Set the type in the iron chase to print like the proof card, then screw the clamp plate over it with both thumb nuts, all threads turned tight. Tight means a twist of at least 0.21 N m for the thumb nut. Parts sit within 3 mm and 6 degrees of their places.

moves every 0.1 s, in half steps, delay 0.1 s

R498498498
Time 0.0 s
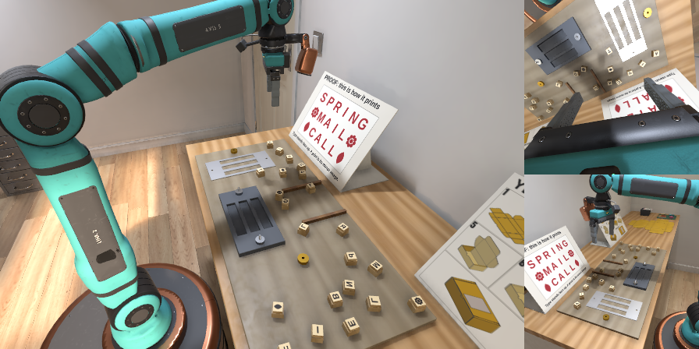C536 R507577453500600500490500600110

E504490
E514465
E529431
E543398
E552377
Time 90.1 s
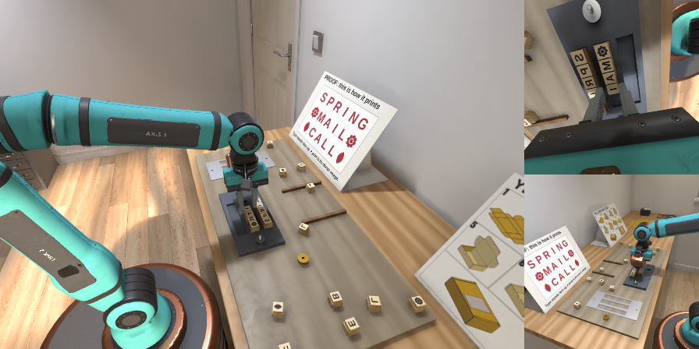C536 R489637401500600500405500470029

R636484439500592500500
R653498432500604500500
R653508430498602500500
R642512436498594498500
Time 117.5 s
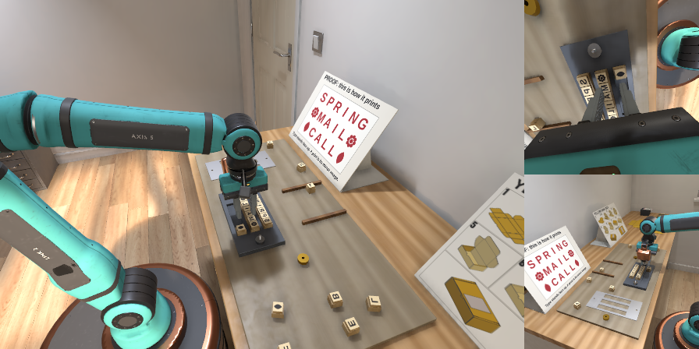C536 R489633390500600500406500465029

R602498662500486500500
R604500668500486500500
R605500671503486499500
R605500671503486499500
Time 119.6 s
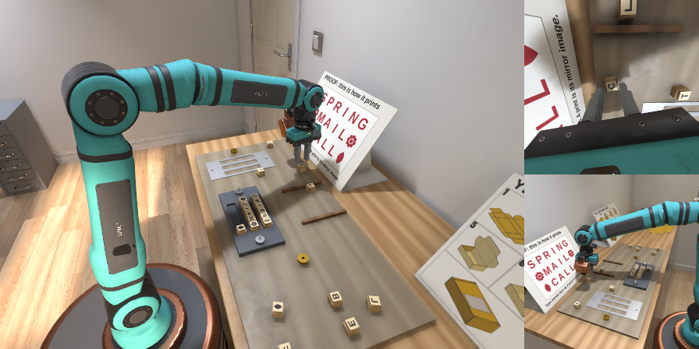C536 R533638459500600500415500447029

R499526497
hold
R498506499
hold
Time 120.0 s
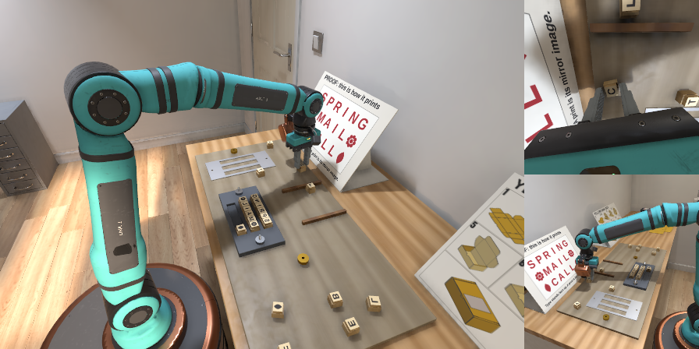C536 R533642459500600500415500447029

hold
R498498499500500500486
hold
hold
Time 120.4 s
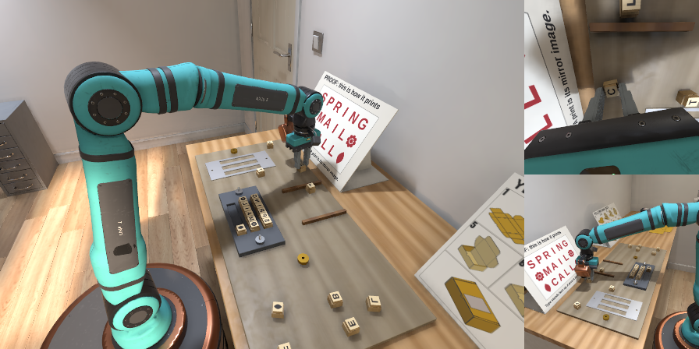C536 R533642459500600500415500447019

hold
hold
R499498497502500501494
hold
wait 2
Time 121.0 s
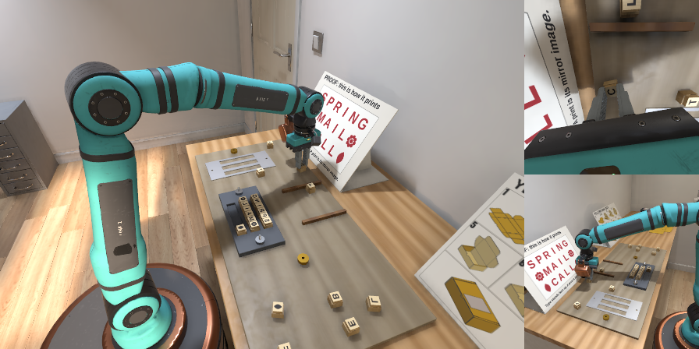C536 R533642459500600500415500447019

R497484498
R497470498
R497446498500502500500
R496428495500506500500
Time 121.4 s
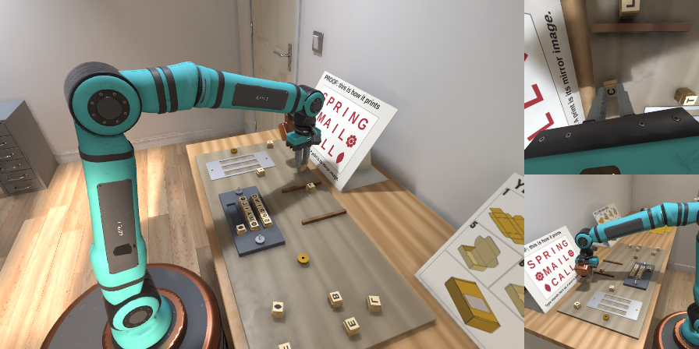C536 R533640459499600500415500447019

R491428487500516500500
R482438475500530500500
R472458460500550500500
R461476447498568499500
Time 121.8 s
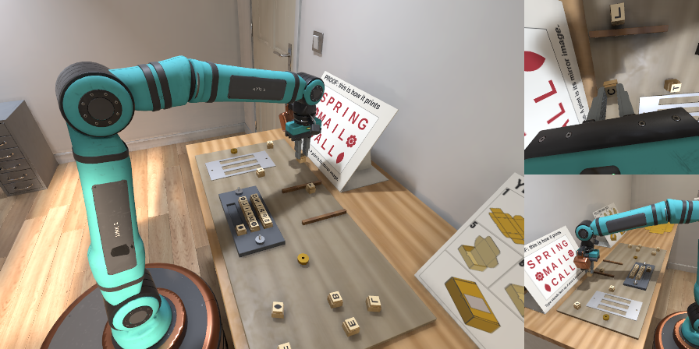C536 R531630457499600500411500455019

R450490431498592499500
R440494417498610499500
R432496404500628500500
R426496396500638500500
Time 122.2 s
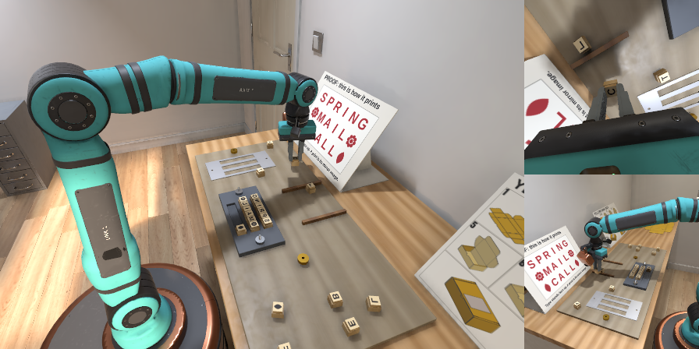C536 R524629447500600500400500500019

R422498393500644500500
R422498391499646498500
R421498392499648498500
R421498391499648498500
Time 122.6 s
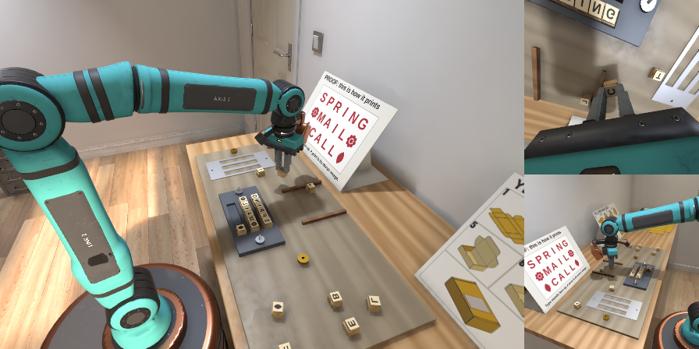C536 R513629431500600501427499568019

R421498390499648502500
R420498391499648502500
R421496391499648502500
R422496392498648500500
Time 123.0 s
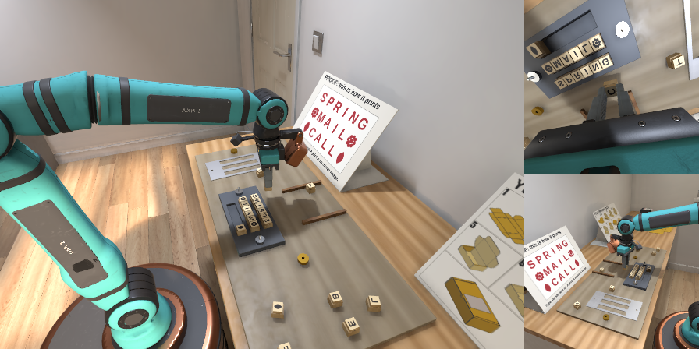C536 R501629415500600501496499600019

R424498396498644500500
R427500401498636501500
R435506411498622501500
R444510422498604501500
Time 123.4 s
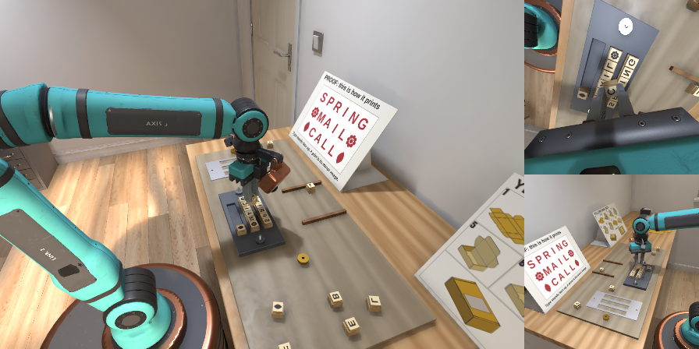C536 R490629399500600501565499576019

R456516439497584500500
R466518455497564500500
R478516471498542499500
R486512482
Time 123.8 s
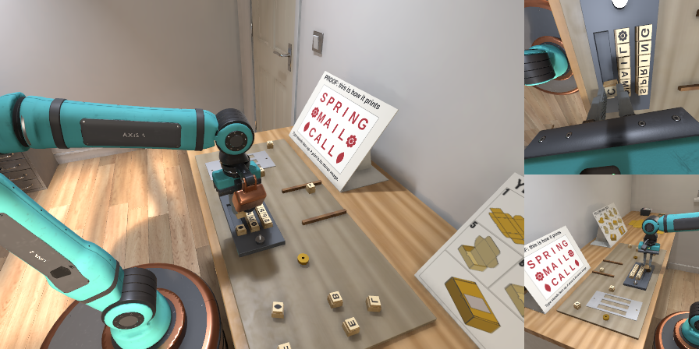C536 R483631390500600500592500540019

R493508491500510500500
hold
hold
hold
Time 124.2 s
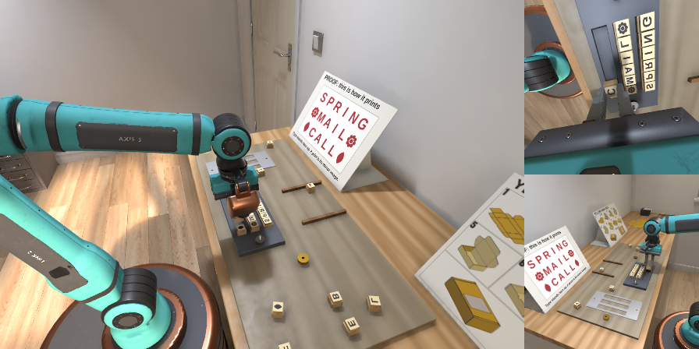C536 R482633388500600500594500533019

hold
hold
R499498502
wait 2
R497506501
R498514499
R498524499
R498530499
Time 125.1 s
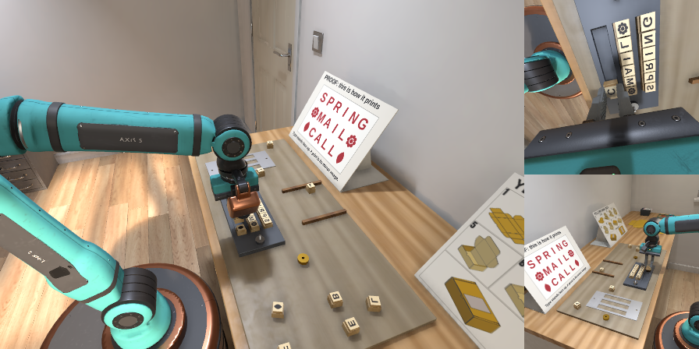C536 R482634388500600500594500533019

R498530499
R498528499
R499522497
R501518498
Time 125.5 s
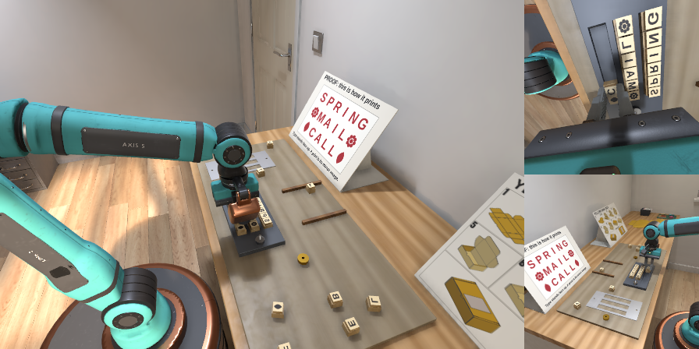C536 R482639388500600500594500533019

R501512498
hold
R498502499
hold
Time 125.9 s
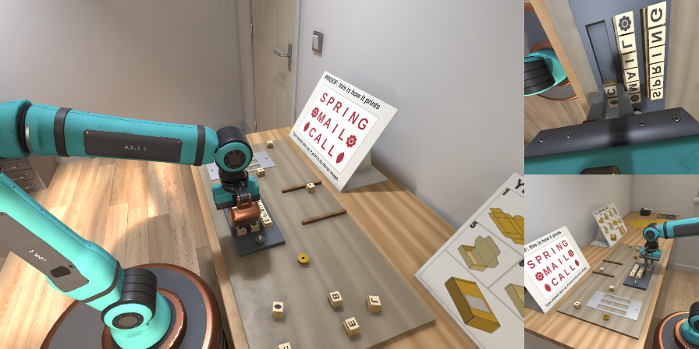C536 R483641388500600500594500533019

hold
R498500499500500500514
R498500499500500500507
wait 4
R498494499
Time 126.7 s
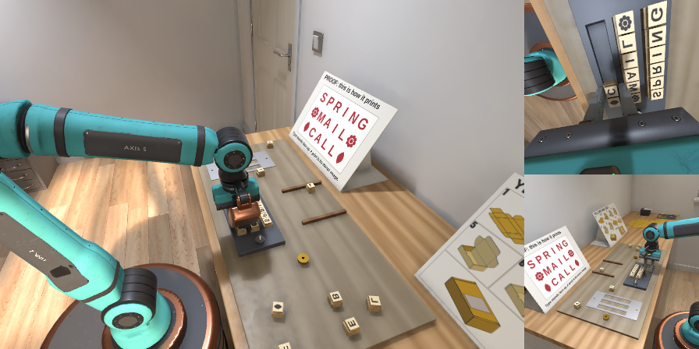C536 R482641388500600500594500533026

R498484499
R499470502
R499456508
R503452522500502500503
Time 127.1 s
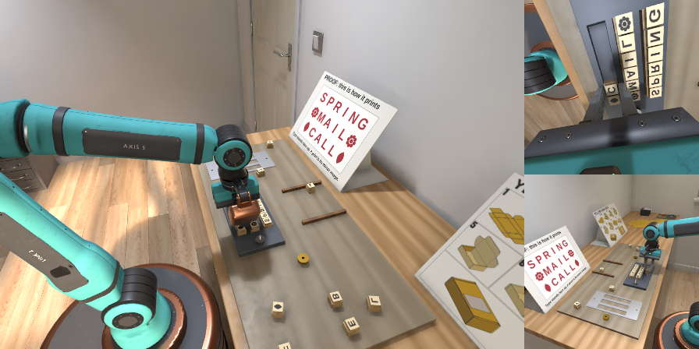C536 R482639388500600500594500533026

R507458541500504500500
R513472566500506500500
R519484593500506500500
R523492620500508500500
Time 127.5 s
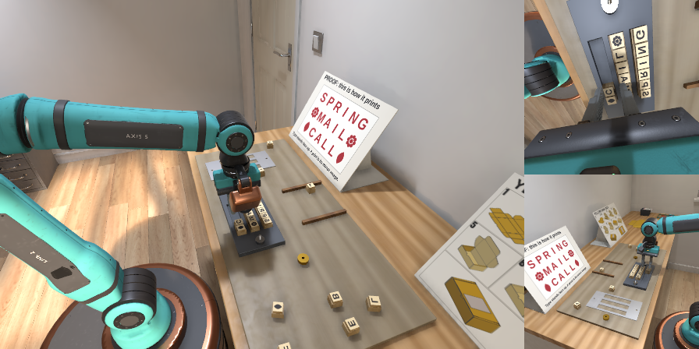C536 R484633394500600500595500531029

R528496646500510500500
R532498665502510501500
R534500677502512501500
R535498683502512501500
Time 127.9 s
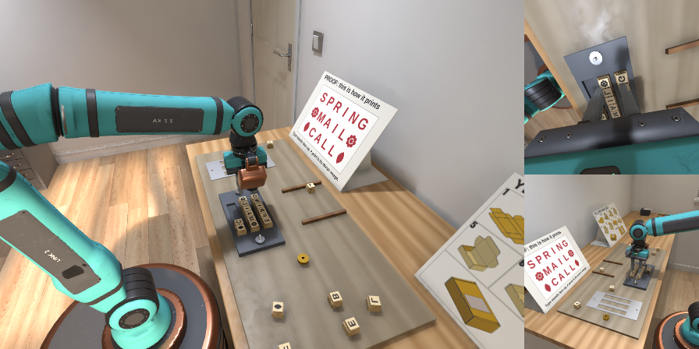C536 R488632415500600499596500527029

R535498686502512501500
R534498686502512500500
R534500687502512500500
R535500686502512498500
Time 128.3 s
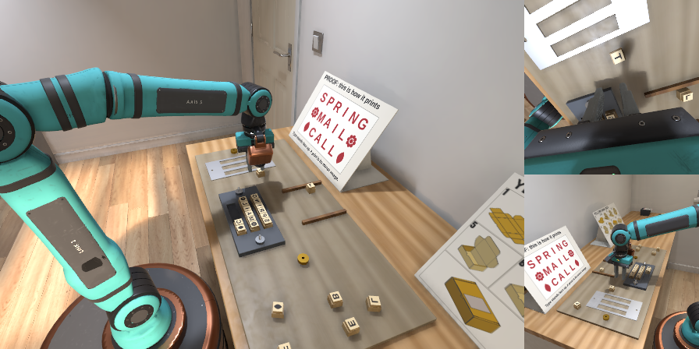C536 R494632443500600499598500521029

R536500687502512498500
R535500684502512498500
R534500680502512500500
R533502667502512500500
